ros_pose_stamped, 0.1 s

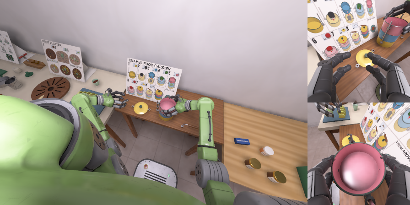R 509 58 130, 14 75 -64, 98 -18 0, 107, tips 19 -63 147, 18 61 147, -18 61 147, -18 -62 147. L 450 359 149, 63 -53 -57, -64 -77 0, 39, tips 19 27 147, 18 -27 147, -18 -27 147, -18 27 147. Base. Camera 99 24 781, 52 17 -84, 32 -95 0
right_pose: {position: {x: 0.5088, y: 0.0579, z: 0.1296}, orientation: {x: -0.696, y: -0.581, z: -0.326, w: 0.269}}
right_gripper: {position: 0.1072}
right_thumb: {thumb_x: 0.0189, thumb_y: -0.0625, thumb_z: 0.1469}
right_index: {index_x: 0.0184, index_y: 0.0606, index_z: 0.1469}
right_middle: {middle_x: -0.0184, middle_y: 0.0615, middle_z: 0.1467}
right_ring: {ring_x: -0.0184, ring_y: -0.0620, ring_z: 0.1467}
left_pose: {position: {x: 0.4499, y: 0.3593, z: 0.1485}, orientation: {x: 0.833, y: -0.301, z: 0.437, w: 0.158}}
left_gripper: {position: 0.0388}
left_thumb: {thumb_x: 0.0188, thumb_y: 0.0275, thumb_z: 0.1468}
left_index: {index_x: 0.0184, index_y: -0.0273, index_z: 0.1468}
left_middle: {middle_x: -0.0184, middle_y: -0.0269, middle_z: 0.1467}
left_ring: {ring_x: -0.0184, ring_y: 0.0270, ring_z: 0.1467}
base: {forward: 0.0000, left: 0.0000, turn_left: 0.000}

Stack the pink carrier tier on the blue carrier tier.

right_pose: {position: {x: 0.5083, y: 0.0576, z: 0.1288}, orientation: {x: -0.697, y: -0.580, z: -0.325, w: 0.269}}
right_gripper: {position: 0.0865}
right_thumb: {thumb_x: 0.0189, thumb_y: -0.0575, thumb_z: 0.1479}
right_index: {index_x: 0.0184, index_y: 0.0527, index_z: 0.1479}
right_middle: {middle_x: -0.0184, middle_y: 0.0535, middle_z: 0.1477}
right_ring: {ring_x: -0.0184, ring_y: -0.0550, ring_z: 0.1477}
left_pose: {position: {x: 0.4498, y: 0.3594, z: 0.1485}, orientation: {x: 0.833, y: -0.301, z: 0.437, w: 0.158}}
left_gripper: {position: 0.0386}
left_index: {index_x: 0.0184, index_y: -0.0275, index_z: 0.1467}
left_middle: {middle_x: -0.0184, middle_y: -0.0266, middle_z: 0.1466}
left_ring: {ring_x: -0.0184, ring_y: 0.0267, ring_z: 0.1468}
base: {forward: -0.0001, left: 0.0001, turn_left: 0.000}
